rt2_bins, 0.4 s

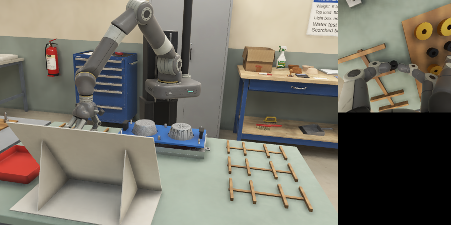R 259 -495 11, 2 -4 -100, 59 -80 4, 16, tips 0 -22 158, 30 125 157, 0 18 160, -30 124 157. Base. Camera 1504 -611 549, -87 37 -32, 38 92 4

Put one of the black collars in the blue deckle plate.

0 128 128 128 128 128 128 255 128 128 127 128 127 129 128 126 127 128 127 129 128 128 128
